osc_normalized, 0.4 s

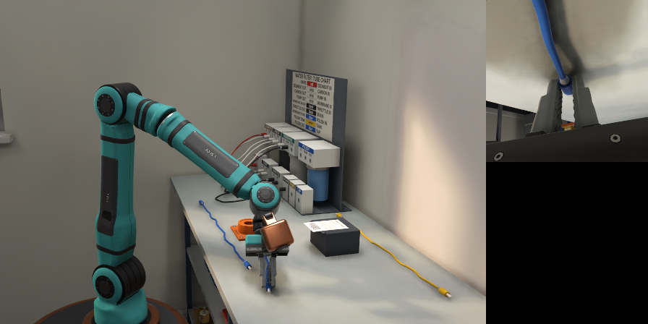R 400 -513 19, -17 -59 -79, 96 -28 0, 13. Camera -33 -1621 623, 30 92 -24, 95 -31 0

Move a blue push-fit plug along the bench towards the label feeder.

[0.001, 0.006, -0.003, 0.000, 0.000, 0.000, 0.99]
